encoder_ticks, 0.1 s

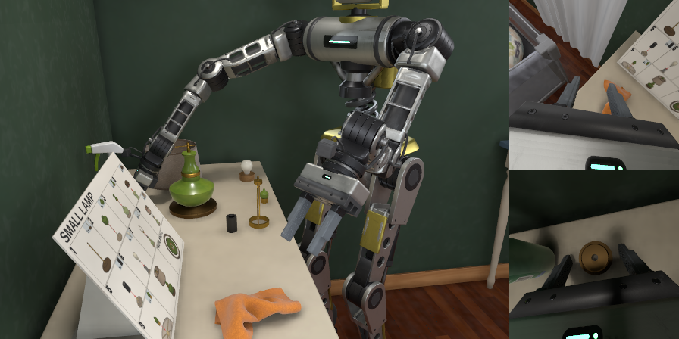R joints 66 38 -120 48 54 -24 -99, 586 -436 17, 51 -26 -82, -46 -89 0, 85. L joints 33 1 26 90 5 -81 154, 594 365 225, 68 1 -73, 2 -100 0, 50. Torso joints 461. Base. Camera 1020 807 570, -57 -75 -34, -79 61 -2
2802,2478,687,2590,2668,1772,917,85,2419,2056,2348,3074,2101,1125,3802,50,461,0,0,2048

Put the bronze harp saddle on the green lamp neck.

2802,2477,687,2591,2662,1769,922,85,2419,2056,2348,3074,2101,1125,3802,50,461,0,0,2048
